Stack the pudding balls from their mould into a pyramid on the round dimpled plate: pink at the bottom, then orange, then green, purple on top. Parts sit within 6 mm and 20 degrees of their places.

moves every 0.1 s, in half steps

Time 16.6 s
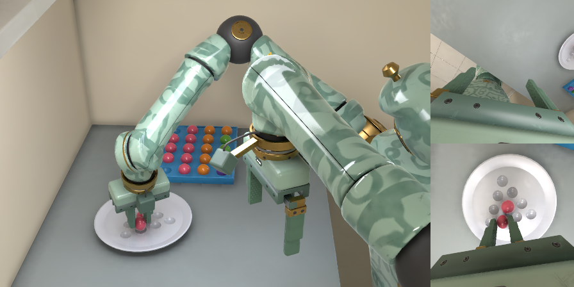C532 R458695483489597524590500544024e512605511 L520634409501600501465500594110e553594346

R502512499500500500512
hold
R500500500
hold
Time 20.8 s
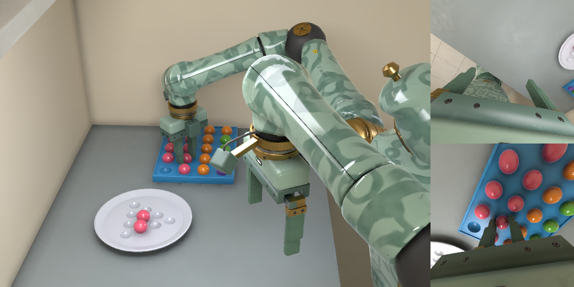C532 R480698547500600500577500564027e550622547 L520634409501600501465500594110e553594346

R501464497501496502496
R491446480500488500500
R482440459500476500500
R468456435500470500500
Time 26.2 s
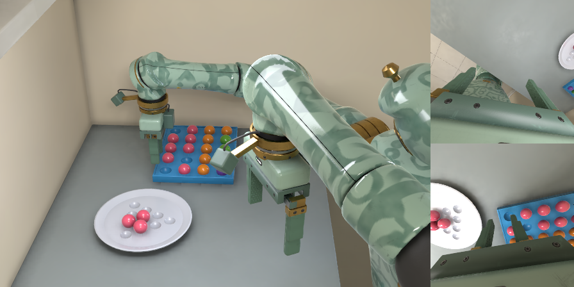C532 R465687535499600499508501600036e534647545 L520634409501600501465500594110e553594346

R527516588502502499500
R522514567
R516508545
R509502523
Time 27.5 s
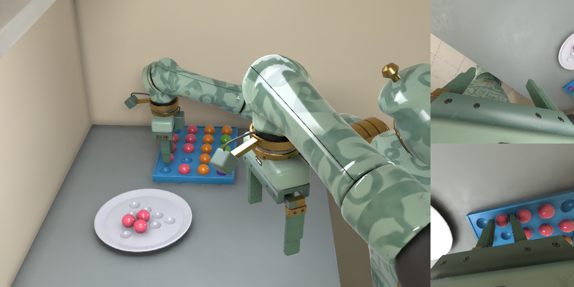C532 R469697547500600500507500600033e538664544 L520634409501600501465500594110e553594346

R502512499500500500497
hold
R500500500500500500497
hold
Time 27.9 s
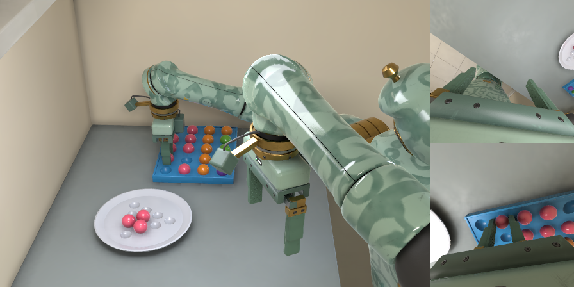C532 R469698547500600500508500600028e538665544 L520634409501600501465500594110e553594346

hold
R502498499500500500497
hold
R502496499
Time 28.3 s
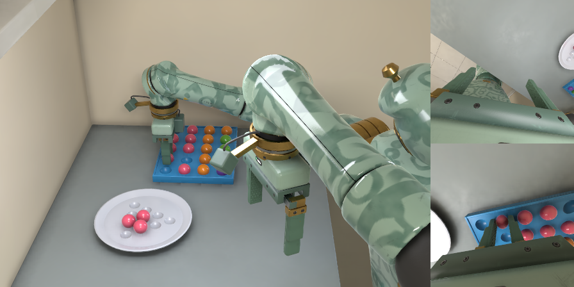C532 R469698547500600500508500600026e538665544 L520634409501600501465500594110e553594346

R501480502
R502462496501500502497
R500444471501500502496
R496438442500500500500
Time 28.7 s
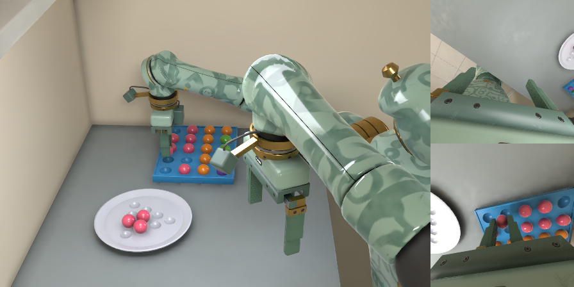C532 R469689543499600501508499600023e538659545 L520634409501600501465500594110e553594346

R496458413
R495482394
R494494388
R494496388
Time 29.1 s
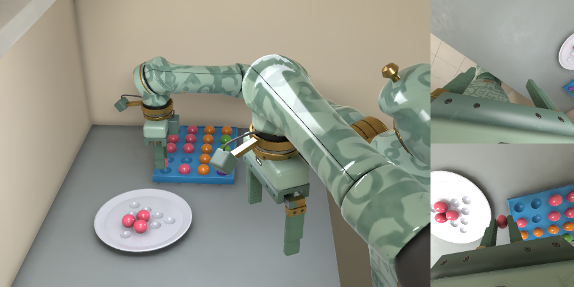C532 R468685520500600501508499600023e535647545 L520635409501600501465500594110e553594346

R495496387
R494498385
R494506388
R495514394496498501500
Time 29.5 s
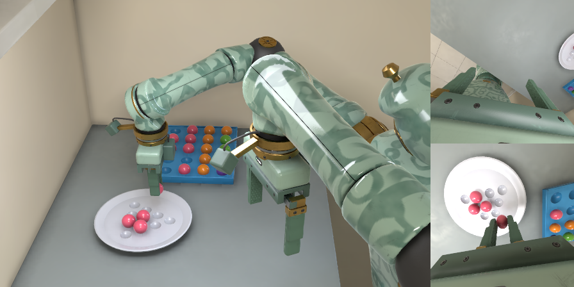C532 R466686496500600502508498600023e527627538 L520634409501600501465500594110e553594346

R497512417
R497508446
R499504474
hold
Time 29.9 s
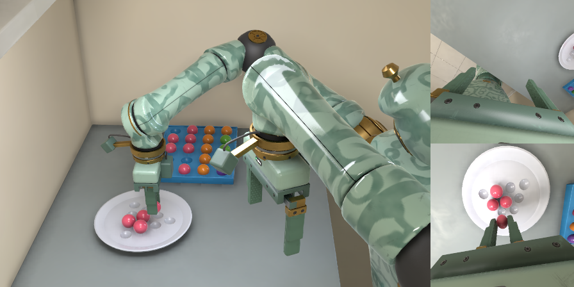C532 R466687486500600500507500600023e521620532 L520634409501600501465500594110e553594346

hold
hold
R500518500
R500536500
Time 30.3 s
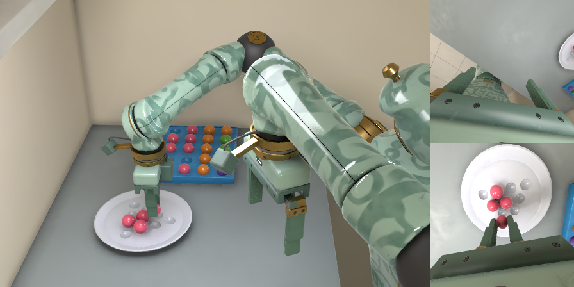C532 R466690486500600500507500600023e521621532 L520634409501600501465500594110e553594346

R500538500e490520500
R500532500
R501522502
R502512499500500500513
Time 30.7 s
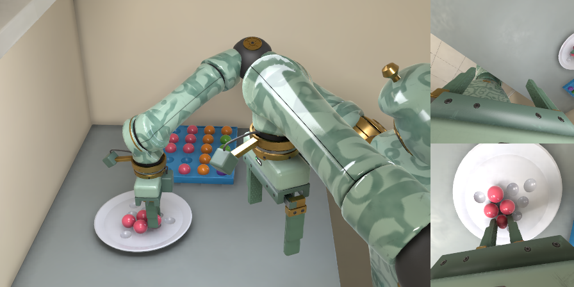C532 R466696486500600500507500600023e519624532 L520634409501600501465500594110e553594346

R502504499
hold
hold
hold
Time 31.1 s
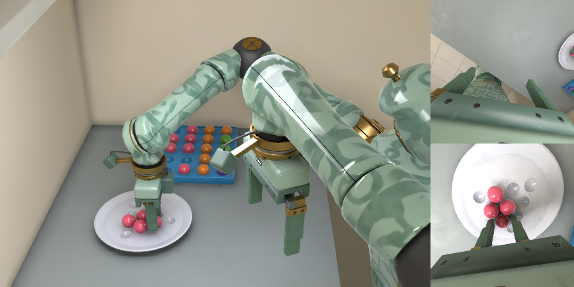C532 R466697486500600500507500600036e519624532 L520634409501600501465500594110e553594346

hold
R500480500
R502460506500498500500
R508446529500486500500
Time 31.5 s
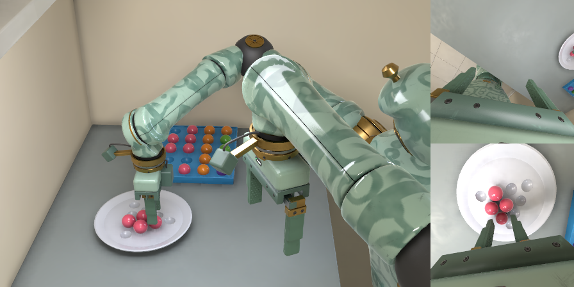C532 R466691487500600500505500600036e520623532 L520634409501600501465500594110e553594346

R515444557500476500500
R520464586500472500500
R525486604502470499500
R527500610502468499500
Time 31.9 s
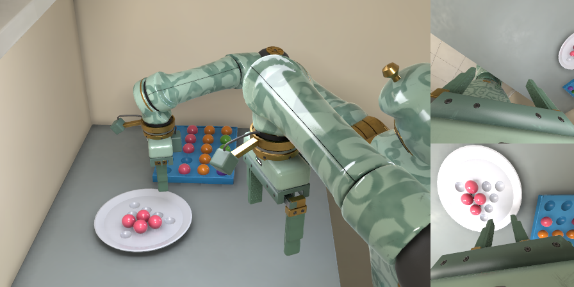C532 R470685507500600499484501599036e531635542 L520634409501600501465500594110e553594346

R526504608503470501500e540638523
R524508610503470501500e536606510
R528508614503470498500e540560509
R528506612503470498500e537534508
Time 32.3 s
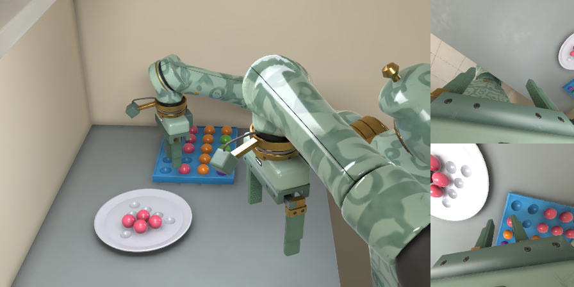C532 R475686530500600499462501592036e540658546 L520635409501600501465500594110e553594346

R528506612504470499500e534522508
R527510610504470499500e532514507
R525514604503470498500e526506506
R521514580502472499500e515504504
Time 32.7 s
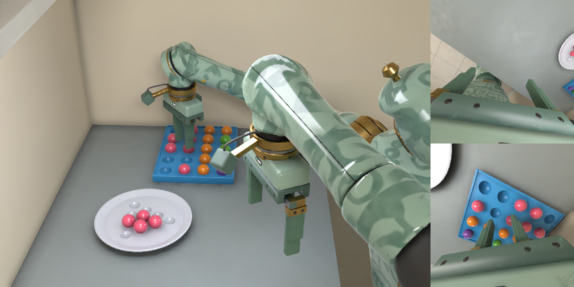C532 R480689553500600499442501581036e547662548 L520634409501600501465500594110e553594346

R515508553502476499500e511504502
R506504527503486501500e506502501
R501500509
R503498501502500499500
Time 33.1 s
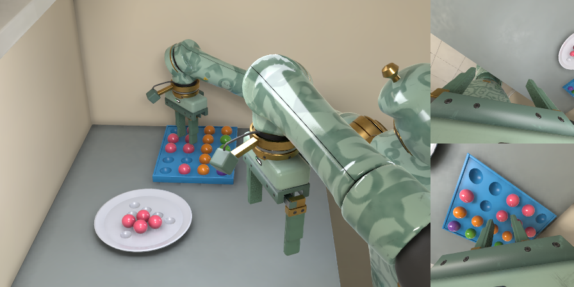C532 R482690558500600500435500576036e548662548 L520634409501600501465500594110e553594346

R503500501
R501502502
R503516501
R503528501e509512499
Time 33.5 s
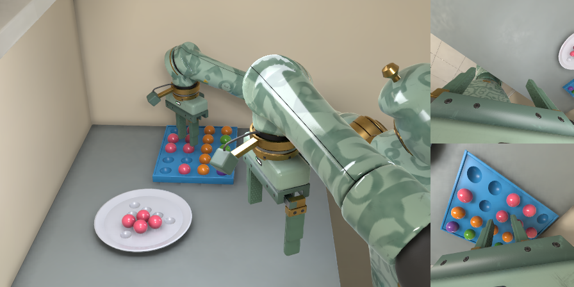C532 R482692558500600500435500576036e548663548 L520634409501600501465500594110e553594346

R502532499e511504502
R502528499500500500497e511502502
R500518500
R500510500500500500497
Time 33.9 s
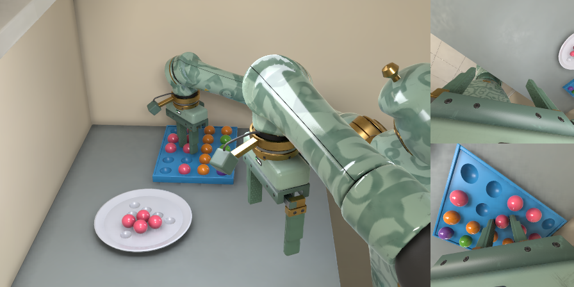C532 R482698558500600500435500576030e550664548 L520634409501600501465500594110e553594346

hold
R503502501500500500497
hold
hold
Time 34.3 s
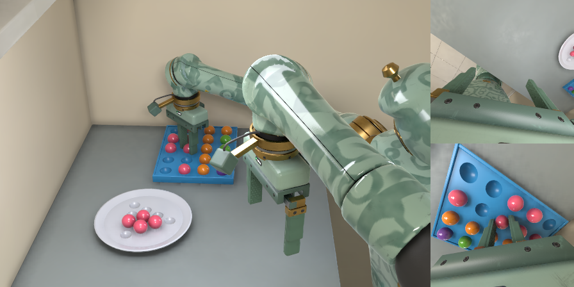C532 R482698558500600500435500576028e550664548 L520634409501600501465500594110e553594346

hold
R500480500500500500497
R499458496500500500496
R491442472501496502500
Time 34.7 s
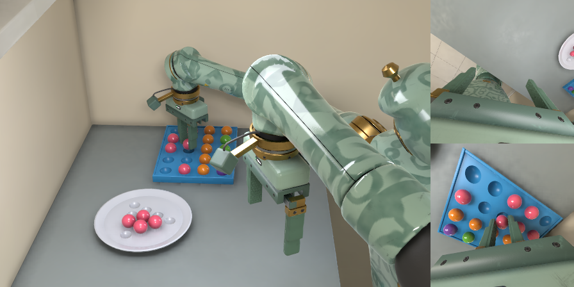C532 R482693557500600500435500576025e550662548 L520634409501600501465500594110e553594346

R480440446501492502500
R468460422500490500500
R462482405499490498500
R462494398499490498500
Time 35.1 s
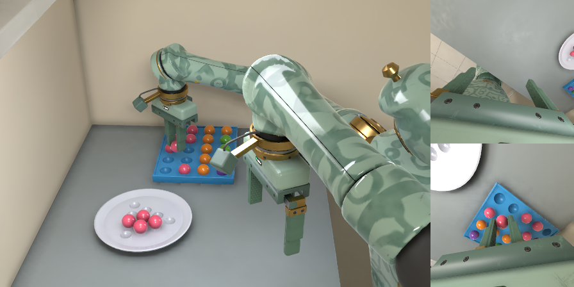C532 R474685539500600501430500571025e544653548 L520634409501600501465500594110e553594346

R459496395498492501500
R459496395498492501500
R459498395498490501500
R460498396498490501500
